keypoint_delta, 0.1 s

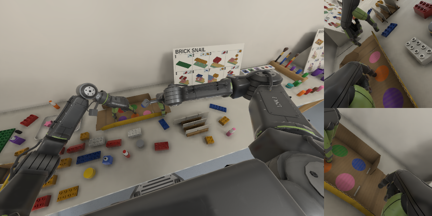R -7 474 378, -2 100 1, -30 -1 96, 49, tips 15 2 124, 15 91 125, 6 43 74, -10 40 66, -22 39 60. L -207 500 354, 1 100 1, -96 1 -29, 67, tips 15 10 122, 15 -101 125, 6 -43 75, -10 -40 67, -21 -39 60. Base. Head -15 51. Camera 513, 0 78 63, 100 0 0

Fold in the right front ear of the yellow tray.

R489508526499500504502501495t500500500i500500500m500500500r500500499l500499500 L501516502505496498476502491t499498500i498509502m500500501r500500500l500500500
